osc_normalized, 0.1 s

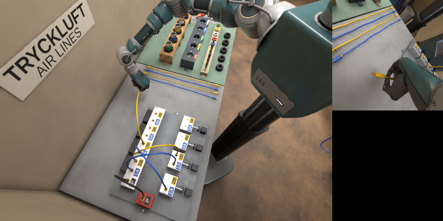R 386 -419 89, 30 -5 -95, -78 56 -28, 0, tips 18 37 106, 19 53 108, 6 46 62, -10 43 56, -22 41 51. Base. Camera 476 132 821, -20 -43 -88, -92 40 2

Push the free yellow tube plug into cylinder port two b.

[-0.037, 0.086, 0.100, 0.059, -0.120, -0.116, 1.00, 0.006, 0.019, -0.019, 0.006, -0.012, -0.025, 0.000, 0.000, 0.000, 0.000, 0.000, 0.000, 0.000, 0.000, 0.000, 0.000, 0.000, 0.000]
